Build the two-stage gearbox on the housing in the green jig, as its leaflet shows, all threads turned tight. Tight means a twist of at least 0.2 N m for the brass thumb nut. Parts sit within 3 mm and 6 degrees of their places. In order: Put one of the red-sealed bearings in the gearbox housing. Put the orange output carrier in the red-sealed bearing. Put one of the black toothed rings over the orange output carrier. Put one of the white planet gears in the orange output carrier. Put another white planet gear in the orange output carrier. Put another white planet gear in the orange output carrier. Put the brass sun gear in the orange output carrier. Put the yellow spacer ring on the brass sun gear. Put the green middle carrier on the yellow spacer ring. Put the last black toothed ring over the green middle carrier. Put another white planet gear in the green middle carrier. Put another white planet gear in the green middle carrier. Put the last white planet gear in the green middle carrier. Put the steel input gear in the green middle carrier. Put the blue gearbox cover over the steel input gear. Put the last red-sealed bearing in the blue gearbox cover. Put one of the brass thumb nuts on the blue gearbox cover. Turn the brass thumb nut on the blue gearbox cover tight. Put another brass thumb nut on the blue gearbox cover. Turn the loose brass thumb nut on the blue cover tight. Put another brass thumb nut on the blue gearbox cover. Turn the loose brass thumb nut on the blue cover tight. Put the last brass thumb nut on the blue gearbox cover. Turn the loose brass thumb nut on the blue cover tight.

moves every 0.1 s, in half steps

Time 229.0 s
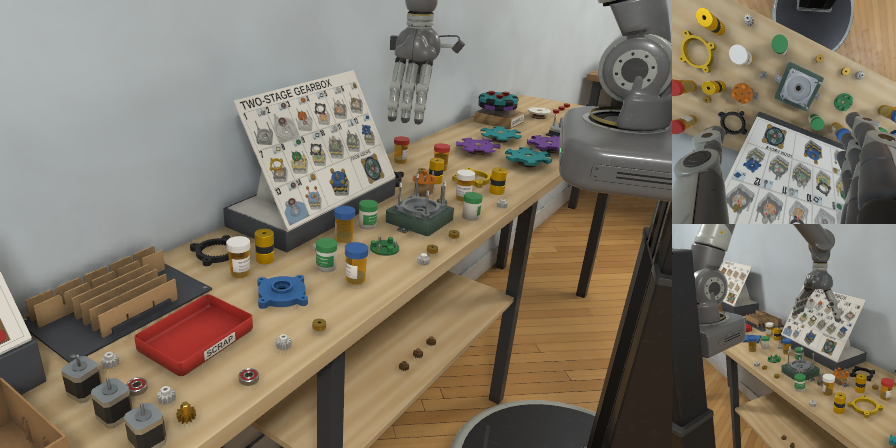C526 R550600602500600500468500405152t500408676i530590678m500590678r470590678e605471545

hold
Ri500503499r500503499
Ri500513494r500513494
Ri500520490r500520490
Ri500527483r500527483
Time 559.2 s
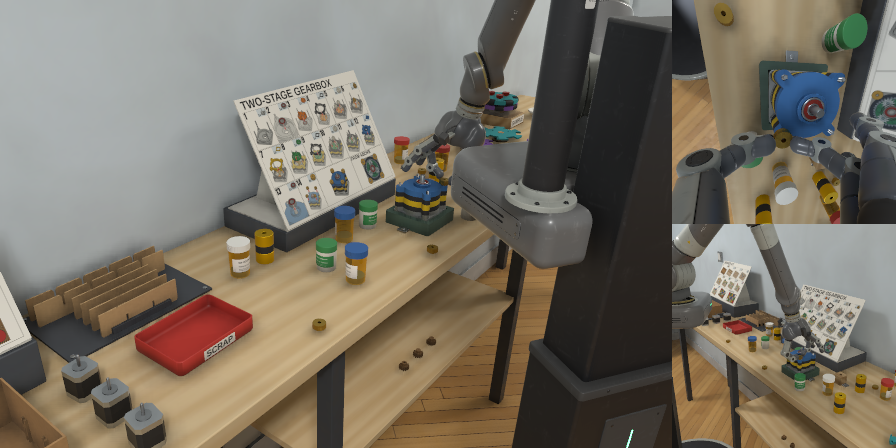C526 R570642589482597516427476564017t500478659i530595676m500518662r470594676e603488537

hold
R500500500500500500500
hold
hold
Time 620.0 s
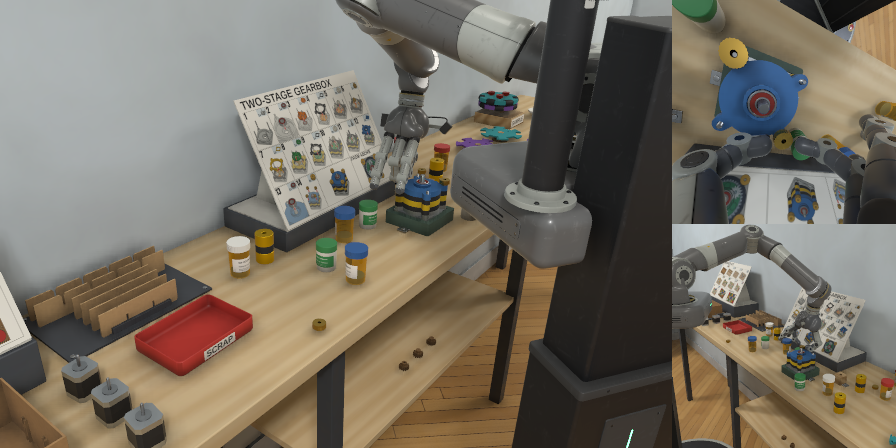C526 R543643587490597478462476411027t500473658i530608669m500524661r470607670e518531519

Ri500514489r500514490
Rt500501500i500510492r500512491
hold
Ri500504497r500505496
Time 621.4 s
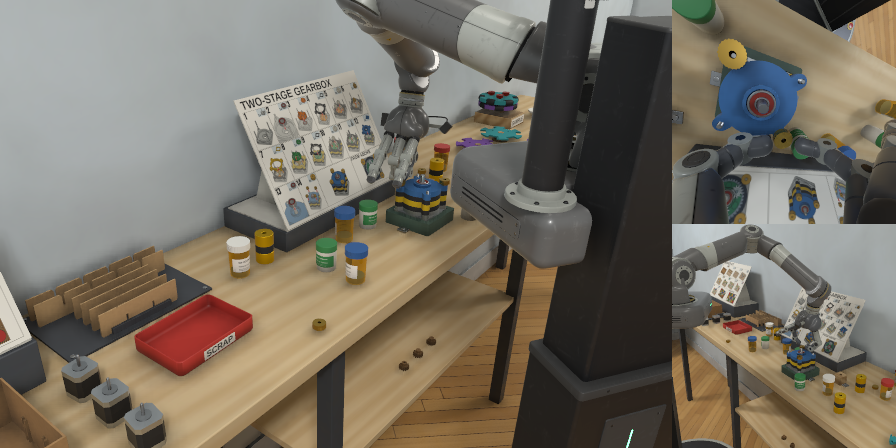C526 R543642587490597478462476411025t500474658i530625657m500523661r470624657e518530519

R506474511503474506500
R510474523508458509500
R512482534512444512500
R514488540513434514500
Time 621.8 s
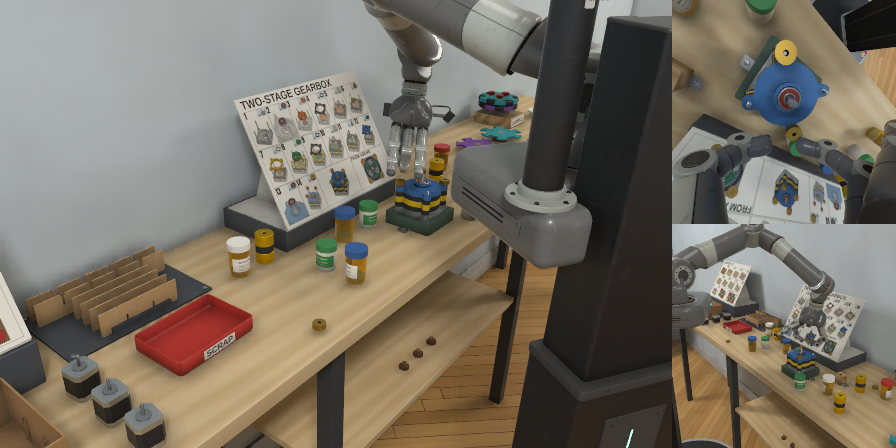C526 R545637593490598481498481402027t500474658i530625657m500524660r470624657e523524522

R516492542513430514500
R514496544515430514500
R514498542516430511500
R514498542516428509500
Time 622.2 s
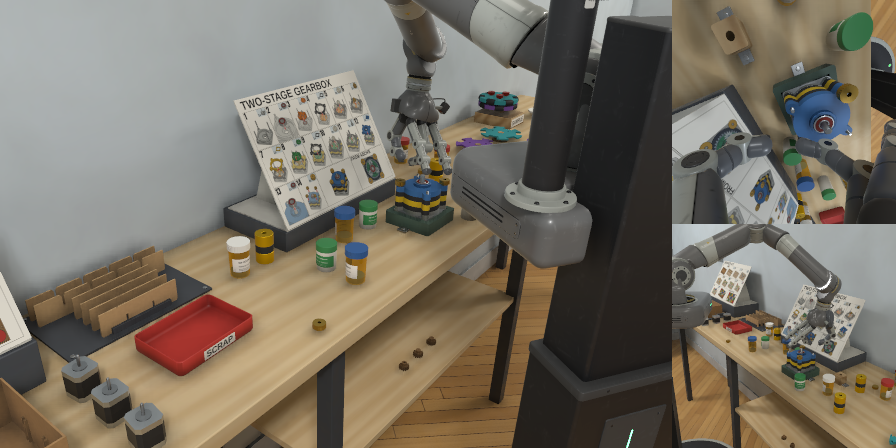C526 R548636602490598486552493415027t500474658i530625657m500524660r470624657e531518529

R514500542514428510500
R514498544514430510500
R514500542516430509500
R514500540516428507500e533492524
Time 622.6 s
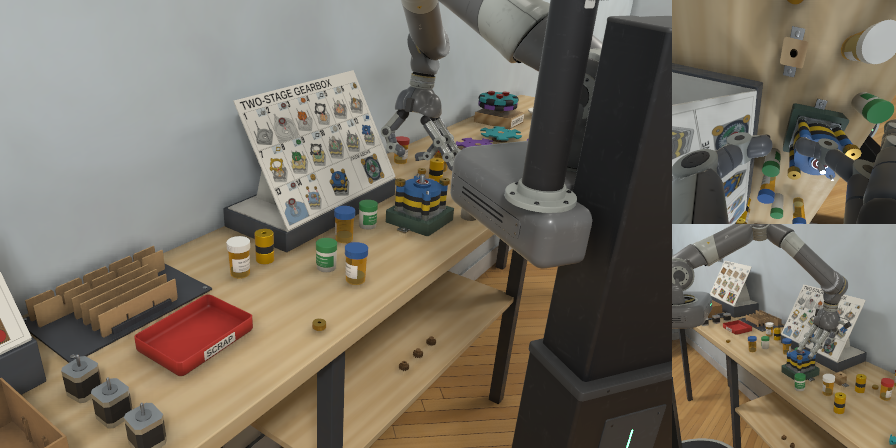C526 R551636612489599491589506455027t500474658i530625657m500524660r470624657e540515536

R514498542516428507500e533494524
R514500542516430507500
R516500544515430505500
R516498542515428503500
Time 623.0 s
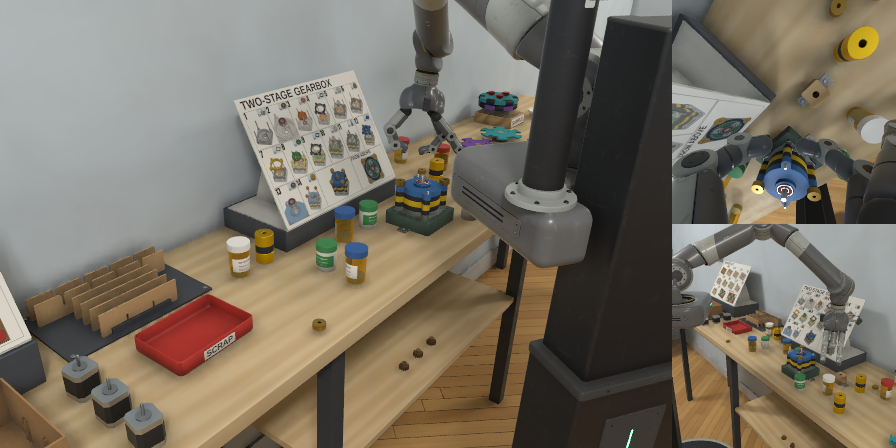C526 R554636622489599495599512511027t500474658i530625657m500524660r470624657e548514542

R514498542515428503500
R514500542517428503500
R514500542516428501500
R514498542516430501500
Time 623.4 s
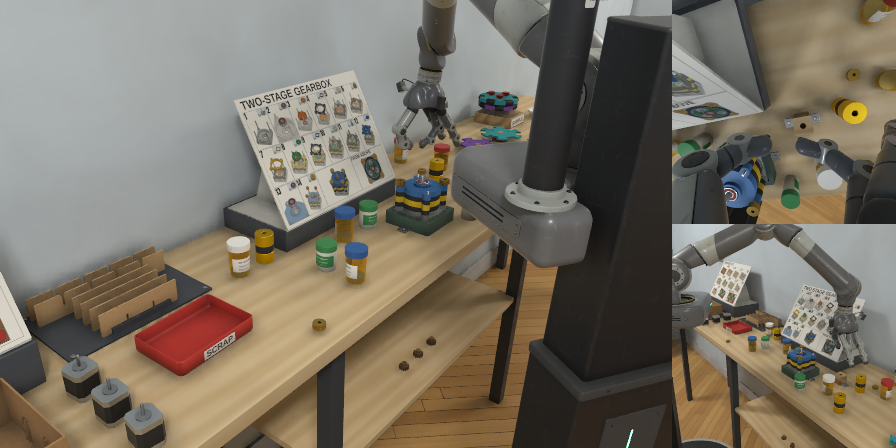C526 R557636631488599500577509564027t500474658i530625657m500524660r470624657e557514547

R514498542516430501500
R514500542516428499500
R514500542516428497500
R514500542516430497500
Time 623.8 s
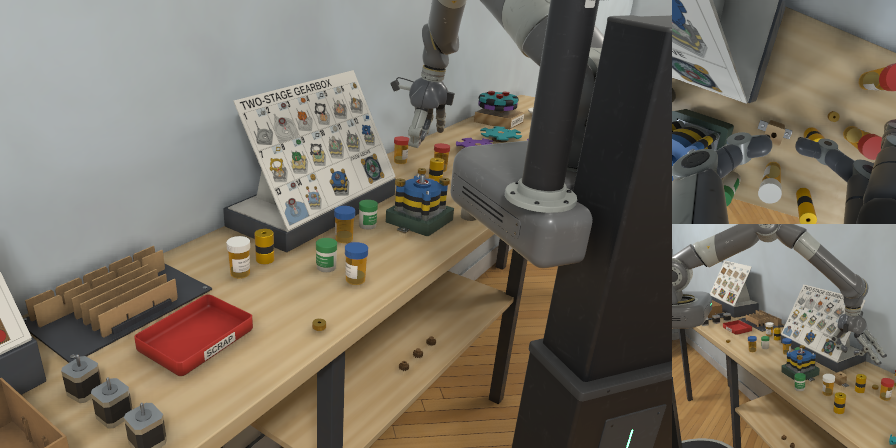C526 R560636641487599505531499595027t500474658i530625657m500524660r470624657e565516552

R514498542516430497500
R516500542515428495500e530516517
R514500542517428495500
R512500543517428493500
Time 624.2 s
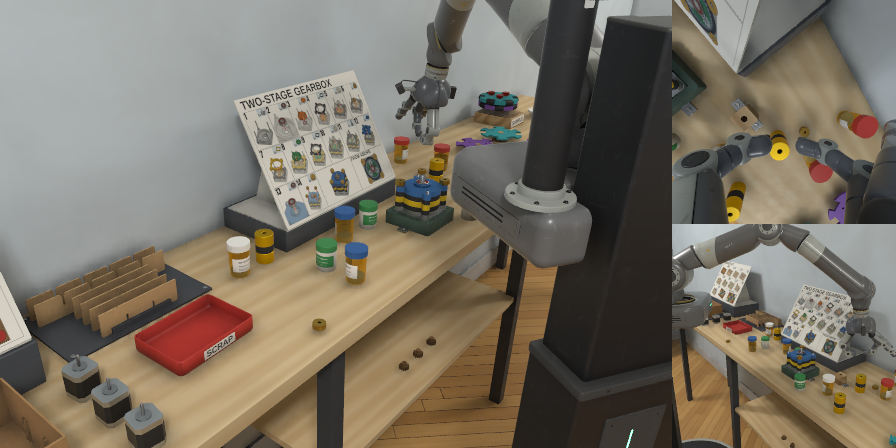C526 R563636651487599510475487596027t500474658i530625657m500524660r470624657e573519557

R516500544517430493500
R516506542517430493500
R514510542517430491500
R512524543516430489500
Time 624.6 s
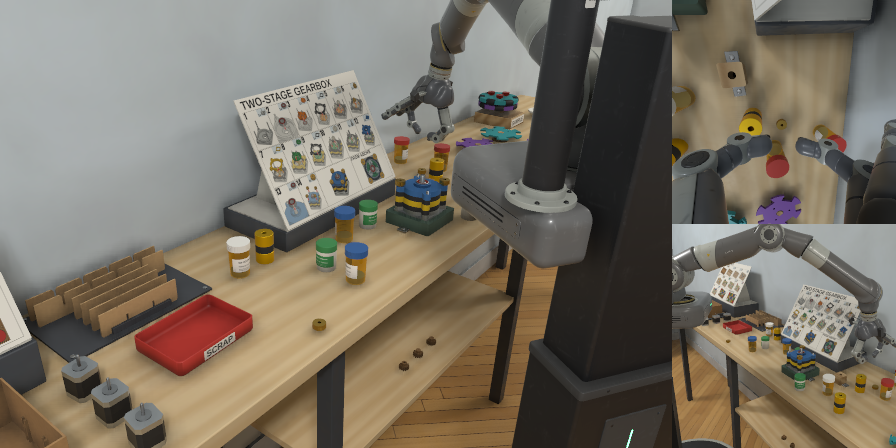C526 R566637659487598514433480571027t500474658i530625657m500524660r470624657e580525561

R512540543516432489500
R512564534515442491500
R511580526511456494500
R505574515508476497500
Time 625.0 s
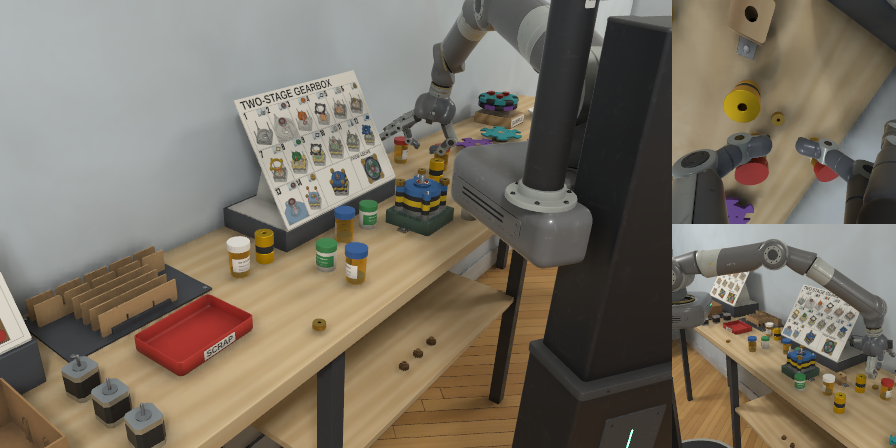C526 R569653667486597518407481531027t500474658i530625657m500524660r470625657e586539566

R501556506504492499500
R498528500
hold
hold
